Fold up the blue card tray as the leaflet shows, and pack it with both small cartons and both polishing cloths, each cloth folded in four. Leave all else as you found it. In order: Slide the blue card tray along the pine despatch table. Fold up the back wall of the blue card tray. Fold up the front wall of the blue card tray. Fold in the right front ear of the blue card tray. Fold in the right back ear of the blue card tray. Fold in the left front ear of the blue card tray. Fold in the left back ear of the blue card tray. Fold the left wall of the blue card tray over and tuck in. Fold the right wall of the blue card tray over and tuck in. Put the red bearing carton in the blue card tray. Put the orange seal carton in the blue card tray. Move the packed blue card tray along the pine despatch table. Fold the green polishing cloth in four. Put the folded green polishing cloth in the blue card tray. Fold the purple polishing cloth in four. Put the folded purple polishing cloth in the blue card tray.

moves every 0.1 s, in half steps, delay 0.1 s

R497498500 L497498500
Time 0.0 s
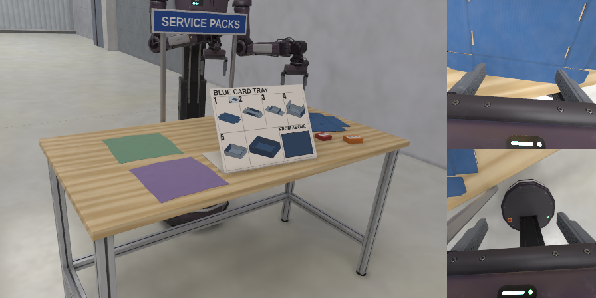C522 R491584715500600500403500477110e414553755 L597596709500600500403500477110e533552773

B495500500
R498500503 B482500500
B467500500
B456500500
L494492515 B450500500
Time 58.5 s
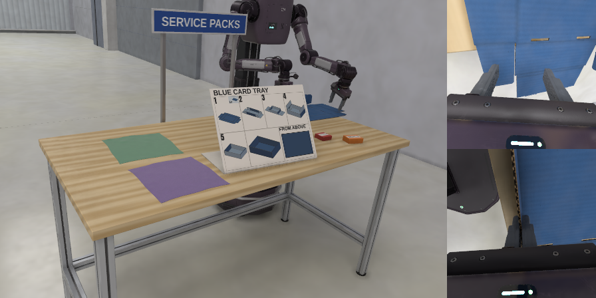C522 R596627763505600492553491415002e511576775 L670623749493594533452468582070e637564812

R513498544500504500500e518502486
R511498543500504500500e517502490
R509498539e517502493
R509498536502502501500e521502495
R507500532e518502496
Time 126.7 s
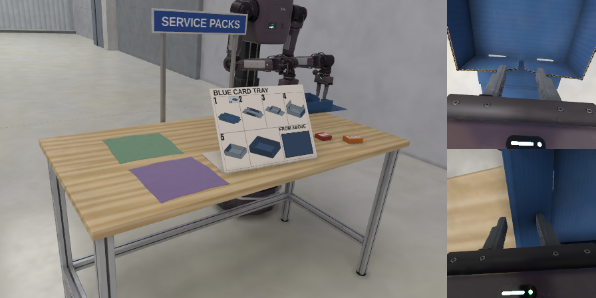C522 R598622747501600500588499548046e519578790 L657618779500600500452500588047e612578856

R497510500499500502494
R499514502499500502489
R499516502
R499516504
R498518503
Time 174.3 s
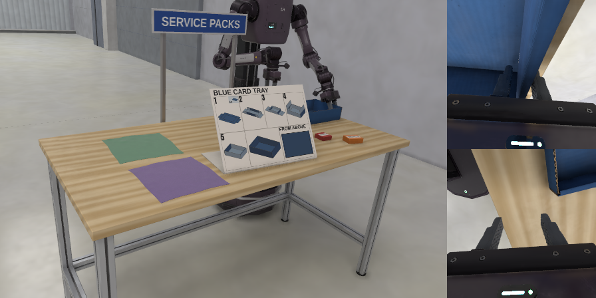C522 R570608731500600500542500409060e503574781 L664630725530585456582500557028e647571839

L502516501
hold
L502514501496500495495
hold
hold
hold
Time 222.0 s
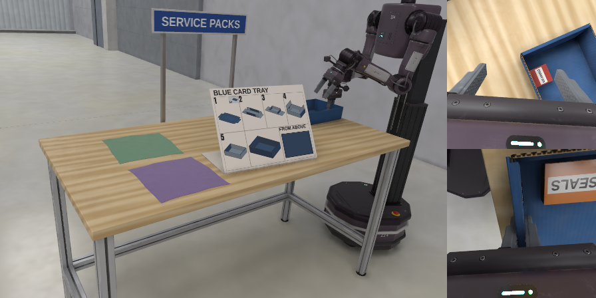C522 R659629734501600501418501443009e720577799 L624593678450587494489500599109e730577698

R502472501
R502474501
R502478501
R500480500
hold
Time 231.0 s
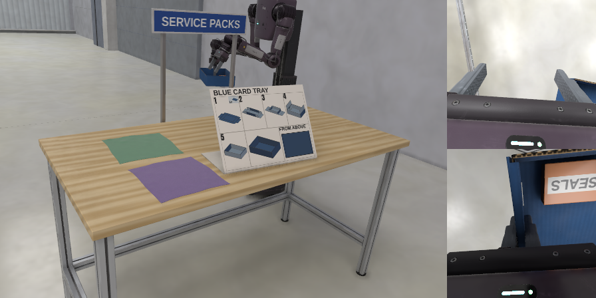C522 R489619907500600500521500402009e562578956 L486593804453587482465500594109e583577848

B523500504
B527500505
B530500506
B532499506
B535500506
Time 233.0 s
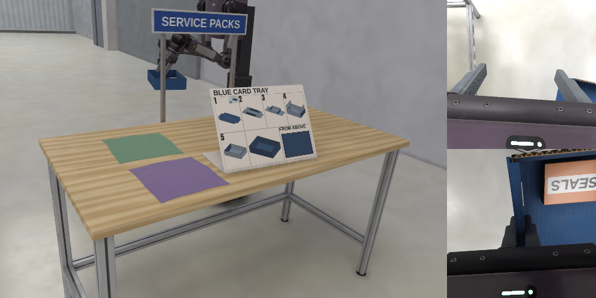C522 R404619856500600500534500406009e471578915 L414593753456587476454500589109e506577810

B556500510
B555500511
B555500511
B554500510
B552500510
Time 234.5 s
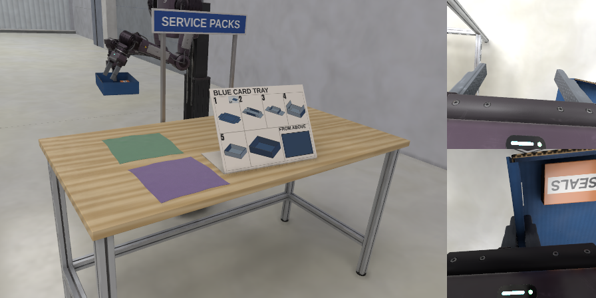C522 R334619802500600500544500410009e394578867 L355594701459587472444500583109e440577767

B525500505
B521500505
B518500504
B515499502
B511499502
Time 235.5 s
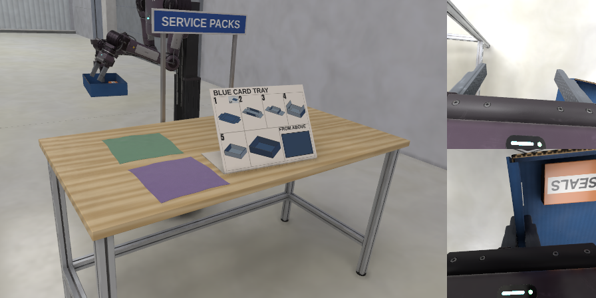C522 R323619792500600500545500411009e382578859 L346593691459587471443500582109e430577759

B504500500
B507499501
B510499502
B514499502
B517499502
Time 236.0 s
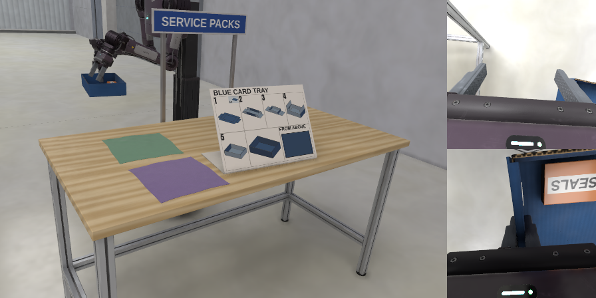C522 R320619790500600500546500411009e379578857 L344593690459587471442500582109e427577758

R502498501 B520498502
B523498503
B526498504
B529498504
B531497504
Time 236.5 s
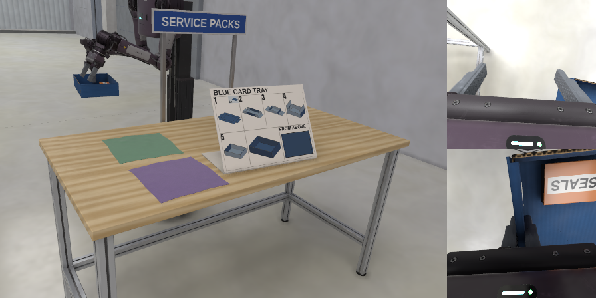C522 R310619783500600500547500412009e369578851 L335593683460587470441500581109e418577752

B534497504
B537497505
B540497505
B542497506
B544497506
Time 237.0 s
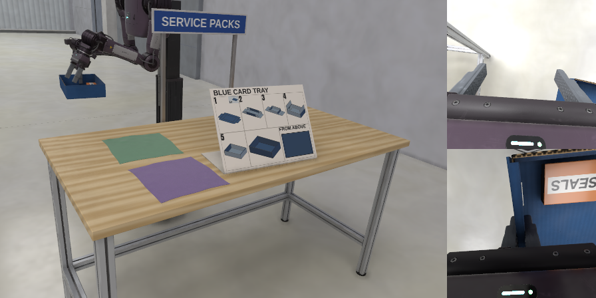C522 R294619771500600500548500412009e351578840 L320593671460587470440500580109e402577742

B546496506
B548496506
B550496507
B551496507
B553496507
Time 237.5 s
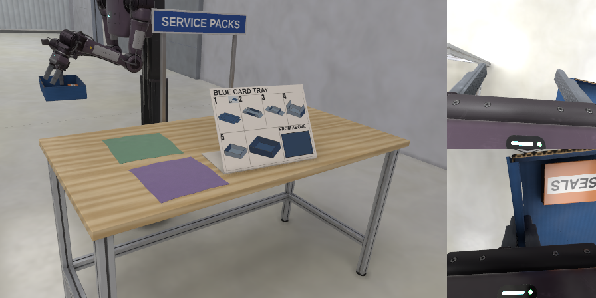C522 R270619752500600500551500414009e323578821 L299593653461587469438500578109e377577724

B554496507
B555496507
B556496507
B557496507
B558496508
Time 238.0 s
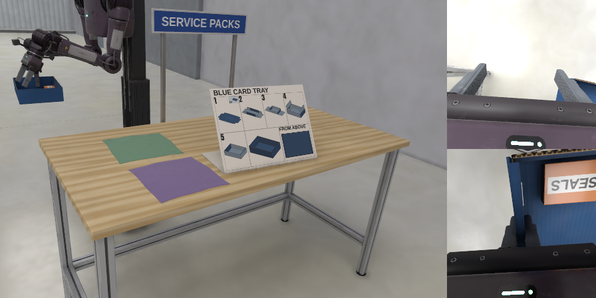C522 R248619734500600500553500415009e302578806 L280593636462587468436500577109e358577711

B558495508
B557495507
B557496507
B557496508
B556495508
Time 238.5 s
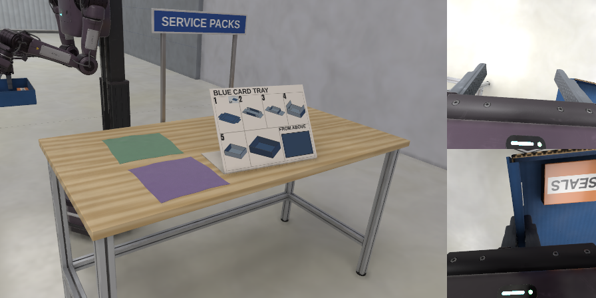C522 R221619710500600500555500417009e269578781 L255593613463587466433501575109e329577688

B556495507
B556496507
B554496507
B552496507
B551496507
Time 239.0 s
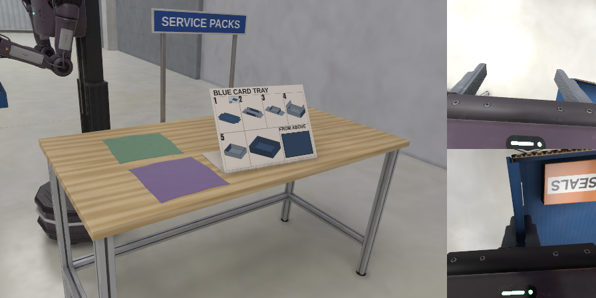C522 R199619690500600500558500418009e249578765 L236594594464587466432501573109e310577673

B550496507
B548497506
B546497506
B544496506
B542496505
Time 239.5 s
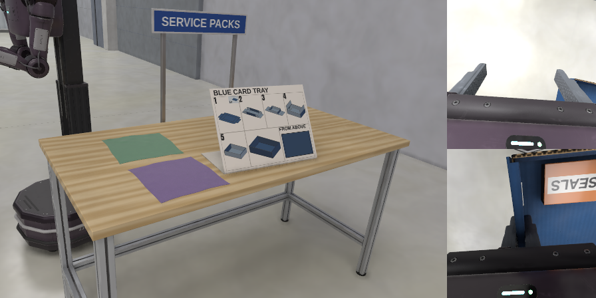C522 R178619668500600500560500420009e223578743 L217594573465587465430500571109e287577653

B539497505
B537498505
B534498505
B531497504
B528497504
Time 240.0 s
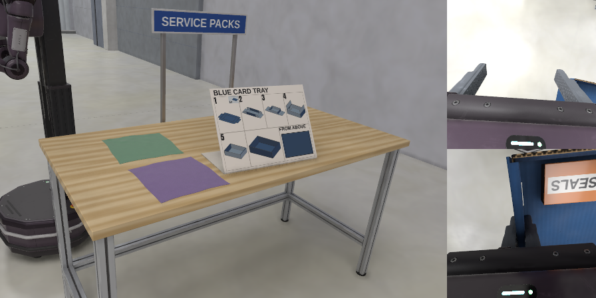C522 R164619654500600500561500421009e210578731 L205593560466587464428500570109e275577642

B526498503
B523498503
B519498502
B516499502
B513499502
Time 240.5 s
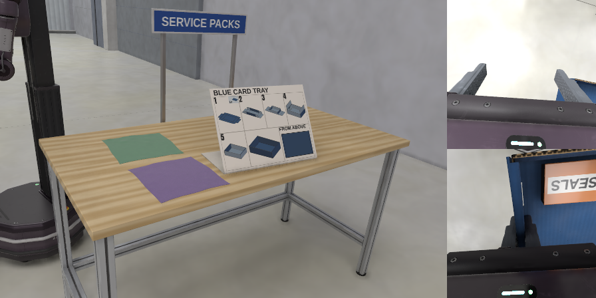C522 R154619644500600500562500422009e199578722 L196594550466587464427500569109e265577633

B510499502
B507500501
hold
B502499501
B504499506
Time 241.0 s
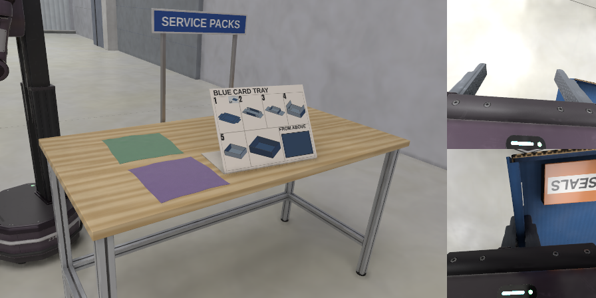C522 R151619640500600500563500422009e195578718 L194594546466587463427500568109e262577630

B508498512
B512497517
B517496522
B521496528
B524495533
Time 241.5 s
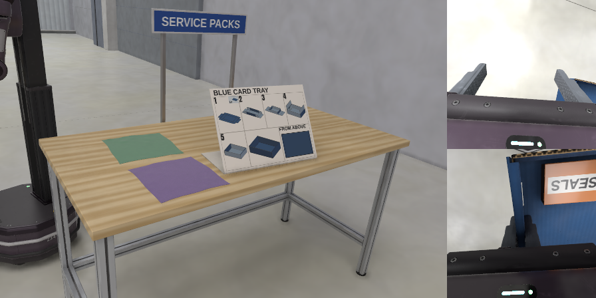C522 R149619632500600500567500425009e189578712 L197593541468587462424500565109e260577628

B528494539
B531494543
B535494548
B538493552
B541492557
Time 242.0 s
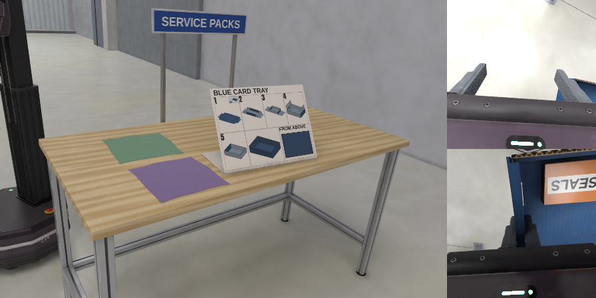C522 R146619605500600500579500438009e169578687 L209593523475587457413501550109e256577619

B543492560
B546492563
B549491567
B551491570
B552491572
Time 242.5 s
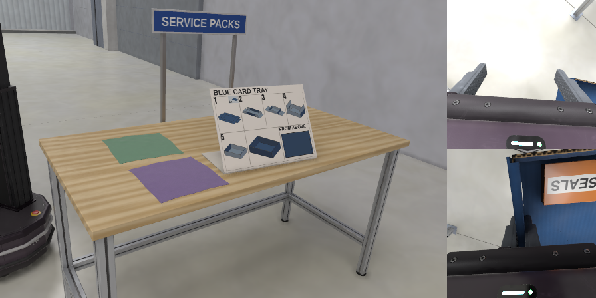C522 R148619570500600500590500457009e155578659 L228593504485587452405501530109e253577609

B554491574
B555491576
B557491578
B558491579
B558491579
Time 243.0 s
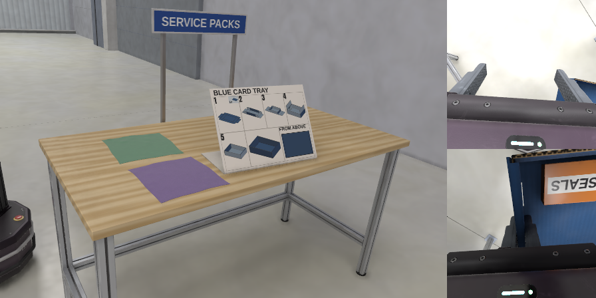C522 R164619527500600500599500485009e144578614 L259593487500587450400501501109e253577594

B557490579
B557490579
B557491579
B556491577
B554491575
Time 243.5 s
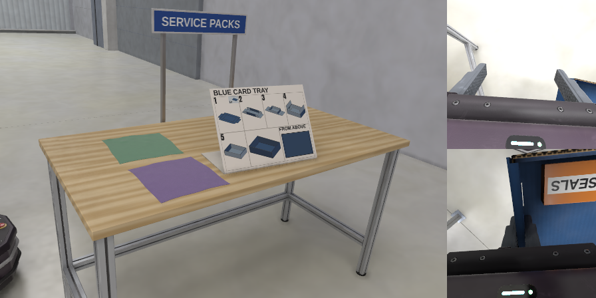C522 R196619484500600501598500519009e150578555 L299593478517587453405501468109e258577576

B553491573
B552491571
B550491569
B548491566
B546492563
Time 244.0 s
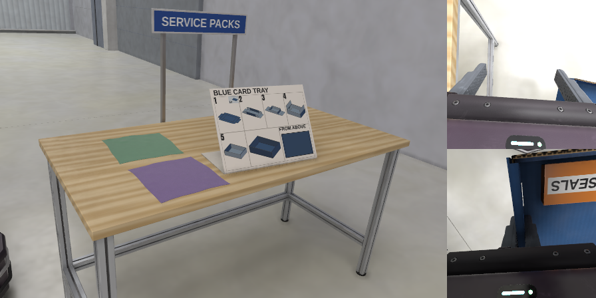C522 R233619459500600501589500545009e168578515 L333593482529587459418501443109e266577565

B542493559
B540493555
B537493550
B533493546
B529494541
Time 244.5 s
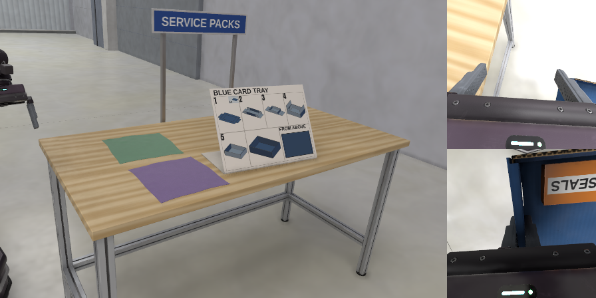C522 R265619447500600500577500563009e189578489 L358593491537587466432500426109e275577558

B526494537
B523495531
B519496526
B515497520
B511498515
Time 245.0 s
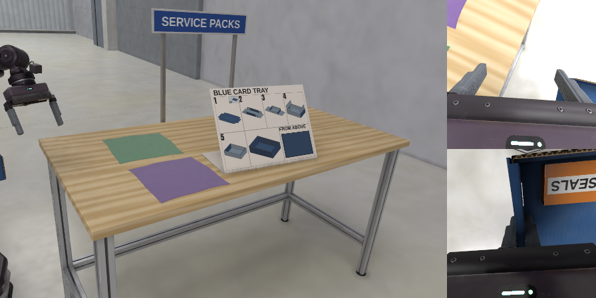C522 R285619444500600500569500573009e202578477 L372594499541587471442500419109e280577555

B507498510
hold
B502497504
B505493511
B509487520
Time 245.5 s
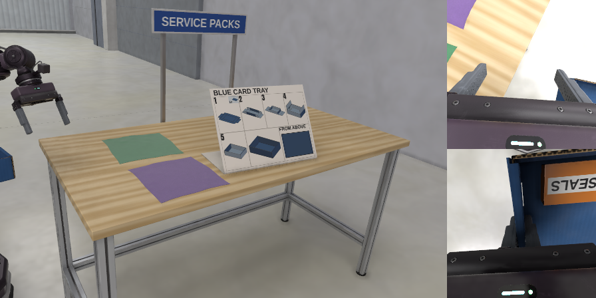C522 R288619443500600500567500575009e204578474 L374593501542587472444500417109e280577555

B514481528
B518476536
B522471544
B526467551
B529463557
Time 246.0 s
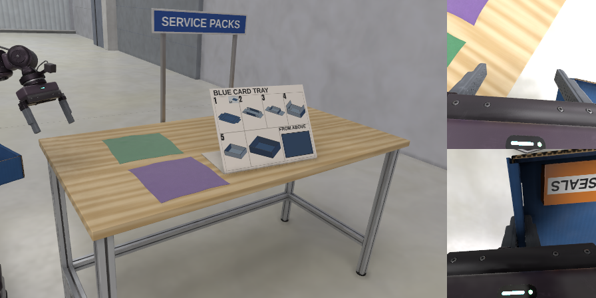C522 R300619437500600500557500582009e213578458 L378593505545587478455500411109e278577547

B532460563
B534457567
B537454572
B539452575
B540451578
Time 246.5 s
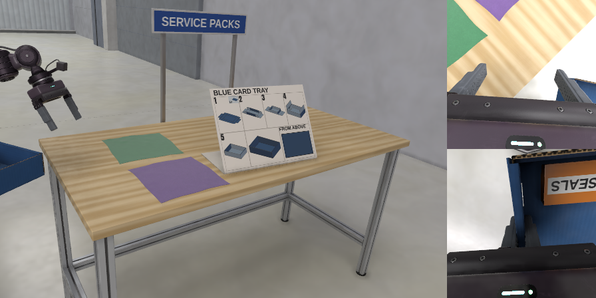C522 R324619430500600500535500594009e235578428 L383593514549587489478500402109e276577530

B541450579
B542449580
B541449579
B540451578
B539452576
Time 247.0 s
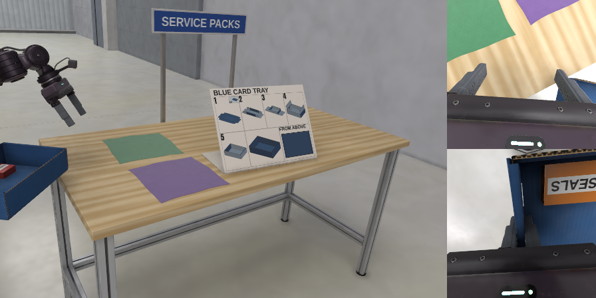C522 R356619428499600500505500600009e271578400 L386593527550587505509501400109e280577510

B538454573
B536456569
B533459564
B529462559
B526466553
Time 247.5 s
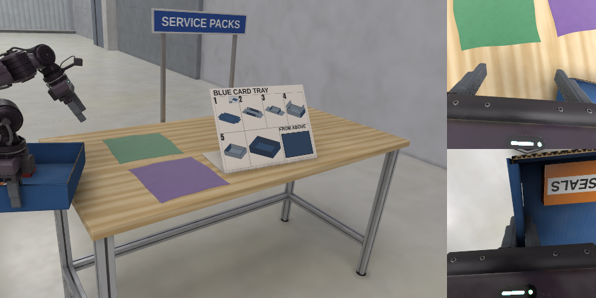C522 R384619436499600500477500597009e310578386 L386593539546587518536501407109e288577494

B523470546
B519474538
B515480531
B511485523
B507490514
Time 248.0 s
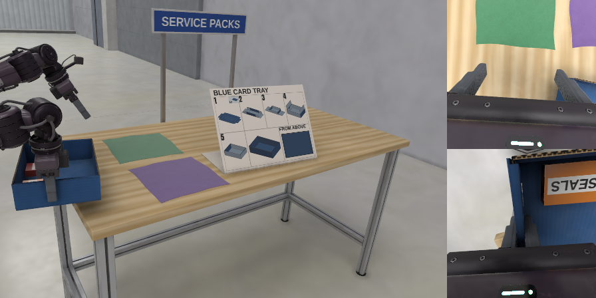C522 R400619445499600500460500592009e337578382 L384593546542587526552501415109e295577484

B503496506
hold
hold
hold
hold
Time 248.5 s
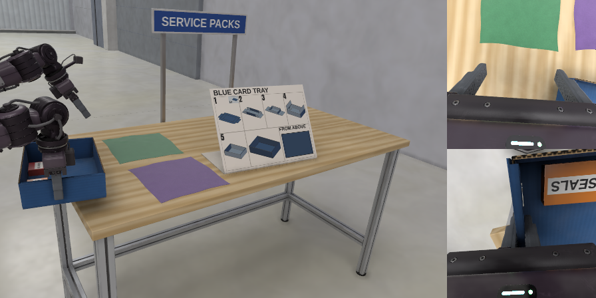C522 R401619446500600500459500591009e339578382 L383593547542587527553500416109e296577484

hold
hold
hold
hold
B502499501
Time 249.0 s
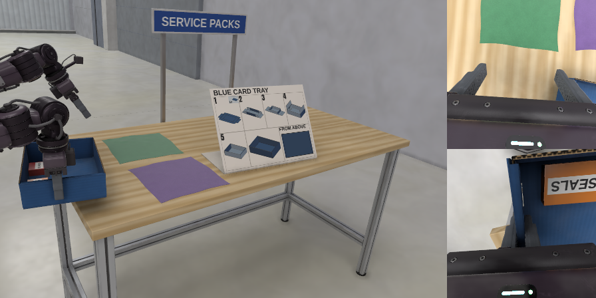C522 R401619446500600500459500591009e339578382 L383593548542587527553500416109e296577484

B510494502
R501498498 B522488505
B532482507
B539478509
B544475510
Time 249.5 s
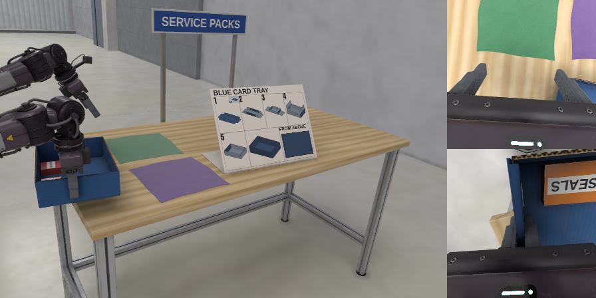C522 R416619449500600500457500590009e355578384 L395593550541587528555500417109e310577484

B544475510
B540477509
B534482507
B524487505
B513493503
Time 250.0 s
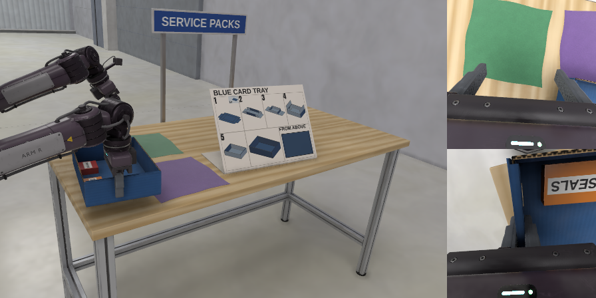C522 R438619454499600500454500589009e376578386 L415594554540587529558501418109e329577486

hold
hold
hold
hold
hold
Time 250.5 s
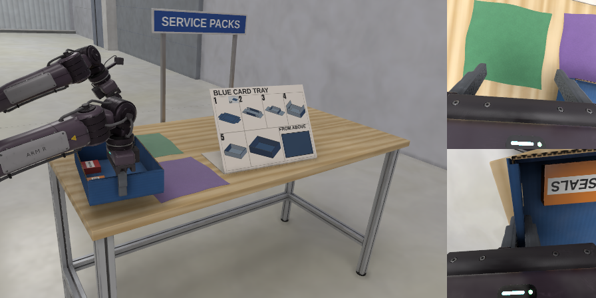C522 R439619454500600500454500589009e380578387 L415593555541587529558500419109e332577486

hold
hold
hold
hold
hold
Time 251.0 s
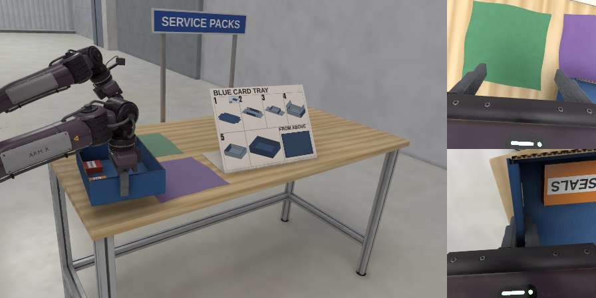C522 R439619454500600500454500589009e380578387 L416593555540587529558500419109e332577486

R497502493502496501500
R496508488502494501500
R494510484503492500500
R493510483504492501500e481498496
R493512483504492501500e480498501
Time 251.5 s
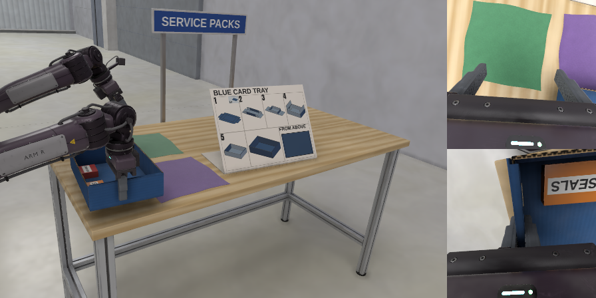C522 R439621452500600500449500586009e379578385 L416593555540587529558500419109e332577486

R494512484502492501500e482498502
R495514487502492501500e486498502
R496516488503492500500e488498504
R496516492e489500505
R496516495e494500508
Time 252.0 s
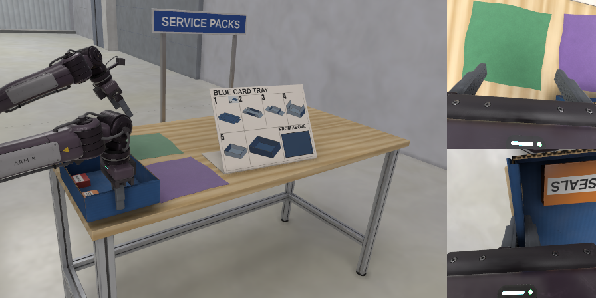C522 R438626448501600500443501582009e375577383 L416593555540587529558500419109e332577486

R498516496e497500510
R498516499500500500521e500500510
R497508500e500500510
Re497500508
hold
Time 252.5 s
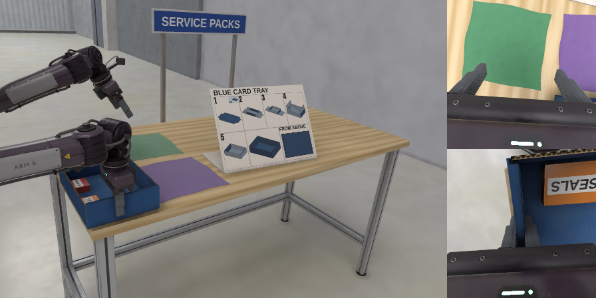C522 R438630448501600500443501582014e374577383 L416593555540587529558500419109e332577486

hold
R498500499
hold
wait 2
R498480499 L503500495500508503500
R498460499 L507500490501514506495
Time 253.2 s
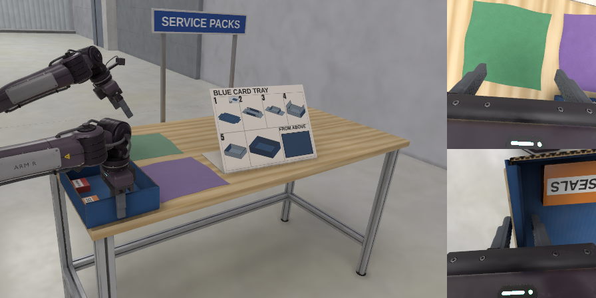C522 R438630448501600500443501582030e374577383 L416593555540587529558500419109e332577486

R498450499 L508500489501518506500
R498446499 L508502489503520507500
R502446501e501502520 L510502485501520508500
R507450505500504500505e509502521 L510502485501522508495
R512462514500512500500e521504525 L512502486501524508500
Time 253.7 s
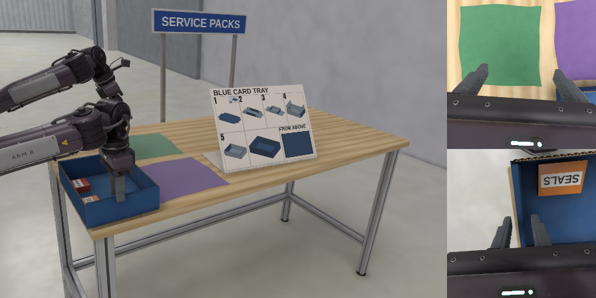C522 R438616448502600500443501582030e372577388 L418594552539589524543505410104e334576488

R520474524500522500503e533504526 L513502485501524508495
R525482530499528502500e542502527 L514502483501526508500
R528484532500530500500 L514502483500526510495
R528486532500530500500 L512502484502526511500
R530486534500530500504 L512500484503528510495
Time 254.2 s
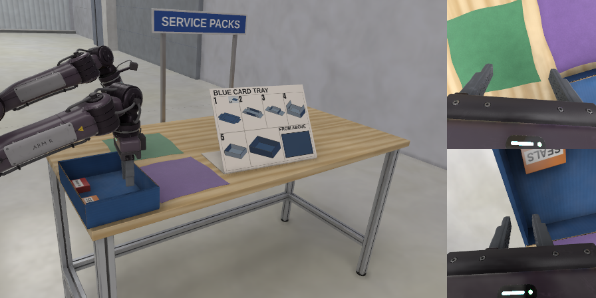C522 R444609455501600500461501592033e381578394 L423595548536592515519509402089e337575490

R529484535500532500500 L513502482501528508500
R529484535501532498506 L514502483500528510495
R532484535501532498500 L514502483502530511500
R532484535500532500500 L514502483502530511495
R529484535500532500500 L513504482502530511500
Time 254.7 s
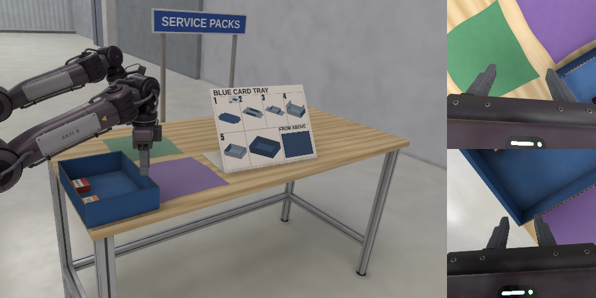C522 R453605465501600499491501600039e392576402 L427596544529595508491511401079e341574492

R526486533501532498500 L513502482502530511495
R521490525501532498500 L513502482500530510500
R516492519500532500506 L514500483501528508494
R514492518500532500500 L512500484503528510500
R514494518501532498503 L512500484502528511496
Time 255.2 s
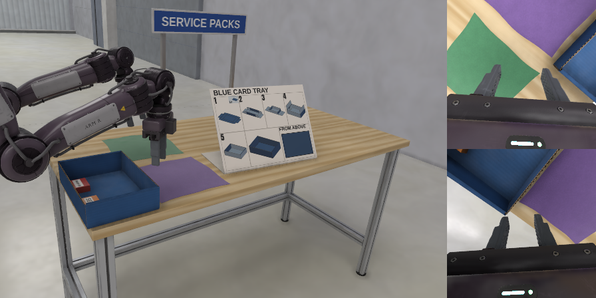C522 R460602473501600499523501597039e402573409 L431597540521598502462510408063e346572494

R513494519501530498500 L512502484500526510500
R512494518500530500500 L513502485501526508496
R513494516500530500500 L510502485503526510500
R513494516500530500500 L509500487501526508496
R511494515500528500500 L508500489501524508500
